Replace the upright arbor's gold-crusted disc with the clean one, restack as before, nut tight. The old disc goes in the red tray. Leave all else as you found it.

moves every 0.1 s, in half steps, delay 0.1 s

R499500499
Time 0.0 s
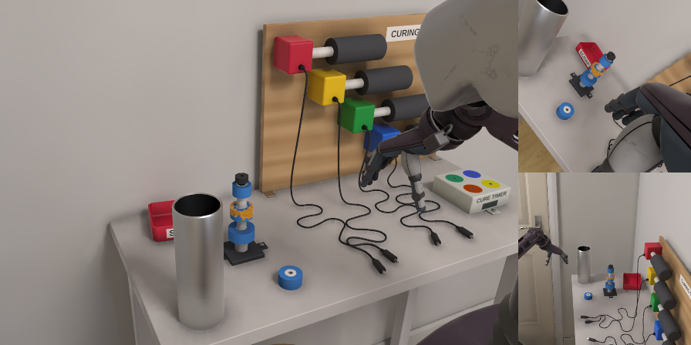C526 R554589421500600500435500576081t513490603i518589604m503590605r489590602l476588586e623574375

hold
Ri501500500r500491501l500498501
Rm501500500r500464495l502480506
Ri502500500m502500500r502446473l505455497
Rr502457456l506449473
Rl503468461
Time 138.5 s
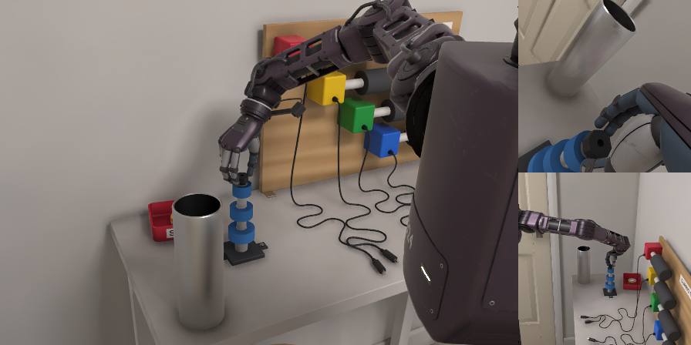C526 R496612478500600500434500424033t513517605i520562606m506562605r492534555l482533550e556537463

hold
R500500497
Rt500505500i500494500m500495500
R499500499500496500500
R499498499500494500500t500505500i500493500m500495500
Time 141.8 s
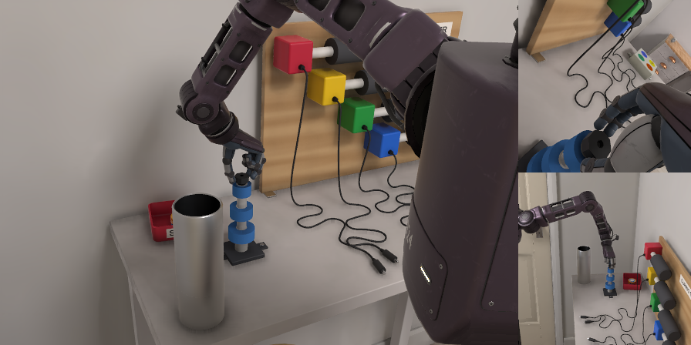C526 R495612478500600500569500573033t513516604i520562606m506562605r492534550l482534545e517513449

R501498499500382500500r499500504
R502498496500382500500t500501500r500499504
R502500496500382500500
R500498497500380500500l500500501e580494530
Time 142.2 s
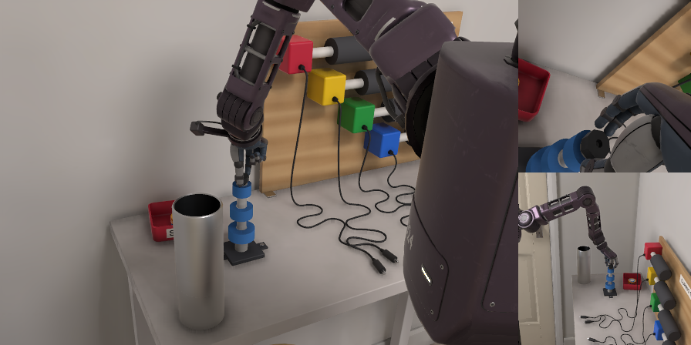C526 R496612478500600500493500600033t513517604i520562606m506562605r492533555l482533549e526507450

R499498499499380501500l500500501
R497498497499380501500l500500501
R499500496501384501500
R500500497501398501500
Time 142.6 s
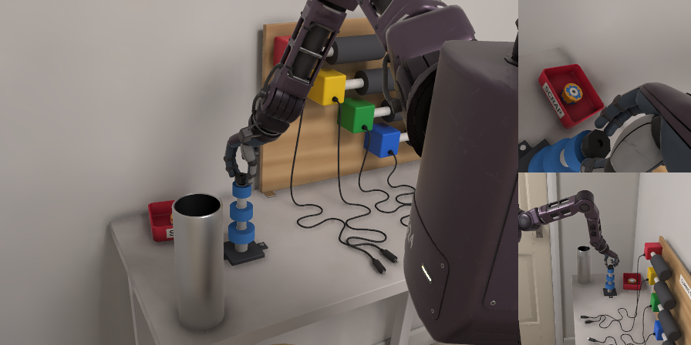C526 R495612478500600499422500562033t513517604i520562606m506562605r492533555l482533550e545509456

R501500499501414501500
R501498499501424499500
R499498499501422499500
R497498497500416500500
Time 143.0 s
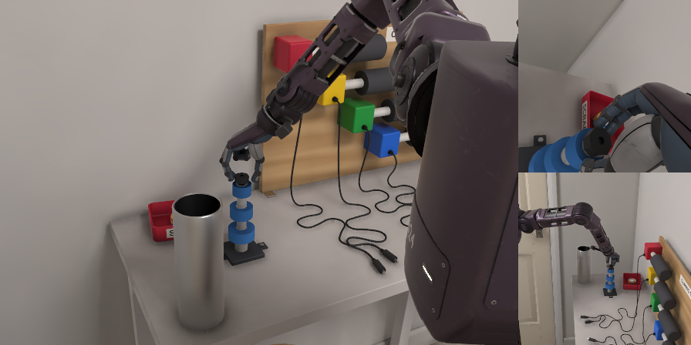C526 R496612478501600500401501516033t513517604i520562606m506562605r492533555l482533550e558516459

R496498496499410501500
R496498496499400501500
R495498497500394500500
R497498497500416500500
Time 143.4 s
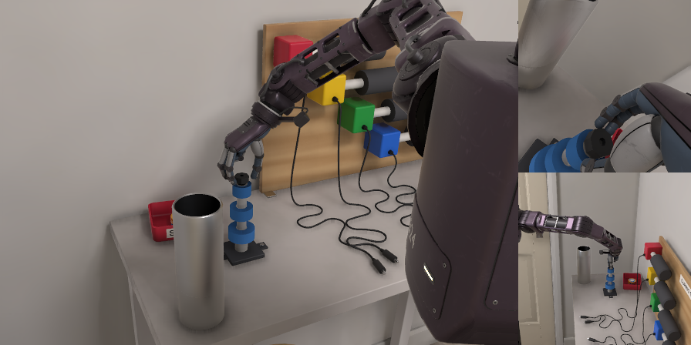C526 R496612478500600500413500451033t513517604i520562606m506562605r492533555l482533550e563530462

R499498496500444500500t500505500i500494500m500495500
R502496496500468500500
R502496496500484500500i500494500m500495500
Rt500499500i500494500m500495500
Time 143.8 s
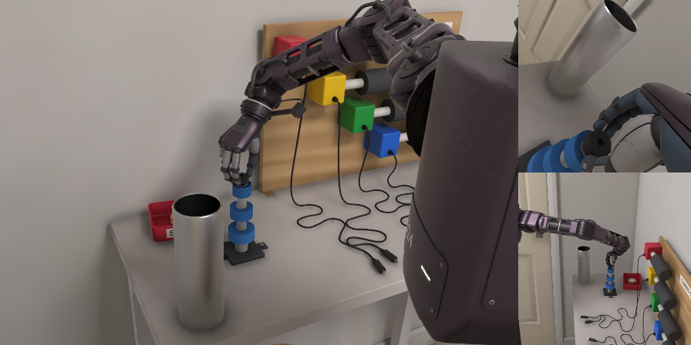C526 R496612478499600500436500423025t513520604i520557606m506558605r492533555l482533550e556537463

R500500497499508499500t500501500i500498500m500499500
R500500497501550499500t501509498i499496498m500497498r500501499l500500499
R501500499501590499500t501517496i499494498m499495498r500500498l500500498
R503498497500614500500m499494498r500500497l501500498
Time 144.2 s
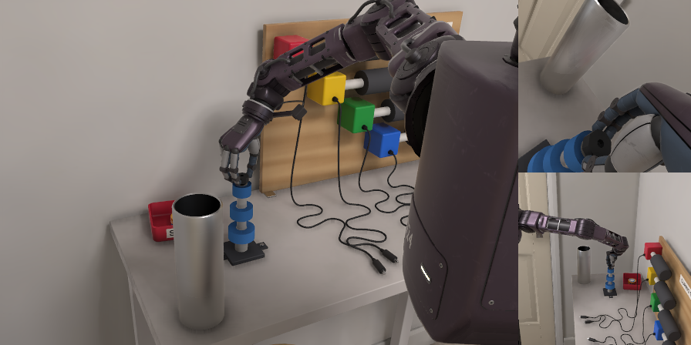C526 R495612478500600501422501438023t513521604i520555605m506556605r492534555l482533549e557536463

R500498497500614500500t502517496i499492498m500493498l501500498
R500498497500600500500t503516495i498490497m500492497r500500498l501501498
R499498499501580501500r500500498l500500498
R497496497501574501500r500500498l500500498
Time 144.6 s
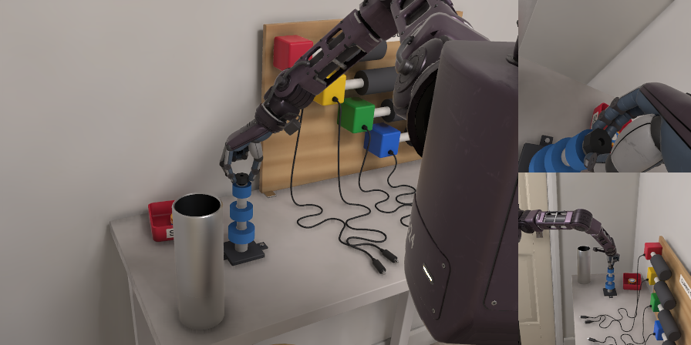C526 R496612478501600500400501506021t512523604i520556606m505557605r492534552l483533547e563522460

R497496497501584501500
R497496497500602500500r499500498l500500498e402448477
R499498499500614500500e400466474
R500498500501618499500
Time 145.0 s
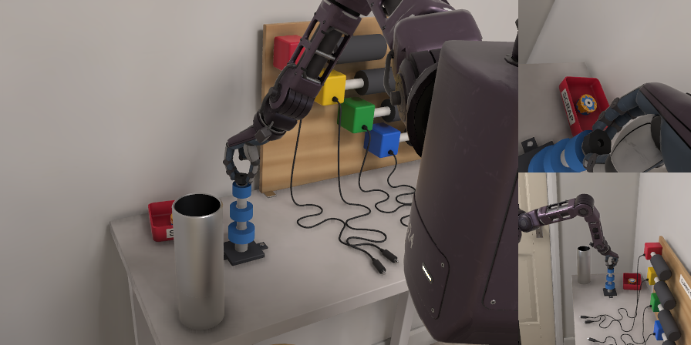C526 R495612478500600499424500565021t513522604i520556605m505556605r492533549l482533545e547510457

R501498499501618499500r500501499l500501499e401490470
R503498500501618499500
R503498500501618499500e418508471
R503496500500618500500
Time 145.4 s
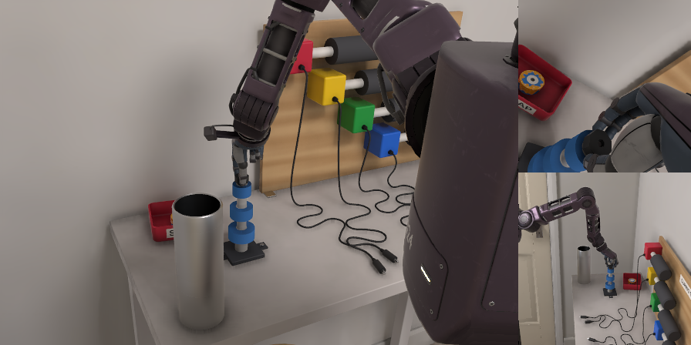C526 R495612478500600501506499600021t512522604i520555605m505556605r492534548l482534543e524508450

R504498499500620500500i499492498r500501499l500501499
R506498498500618500500
R506498495500600500500e475534499
R506498495499570501500t507515496i499495498m499493497r500501499e478524496
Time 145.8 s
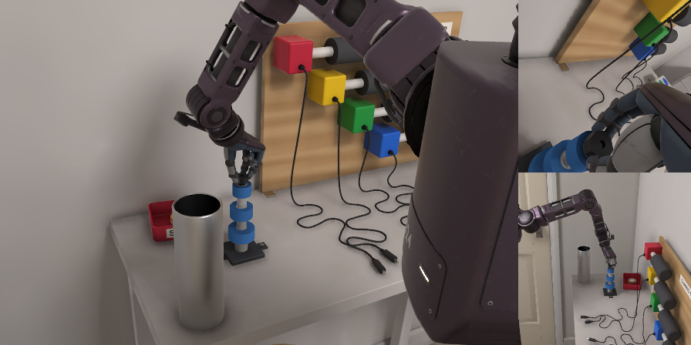C526 R495612478500600501570499571020t509522604i520554605m506557605r492535547l482535543e517513449

R506498495499538501500t509517495i498494498m499492497
R507498493500516500500m499491497
Rt510516495
R506498495
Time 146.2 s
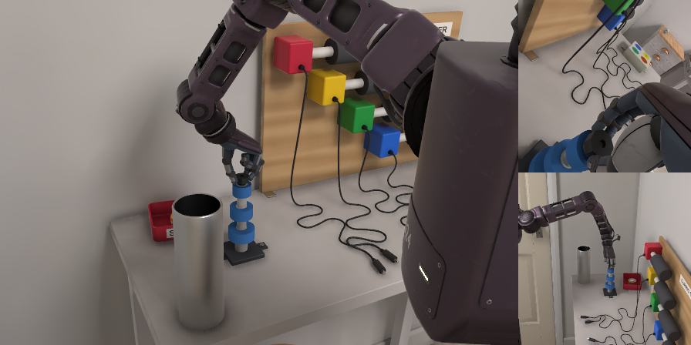C526 R495612478500600501585499552020t509523604i520554605m506557605r492536547l482535542e514516448

hold
Rt506511498i499495499m499494498
R506498495499496501500t502502500i500499500m500498500
R506498495499494501500t500498500i500501500m500501500
Rt500497500i500504500m500503500
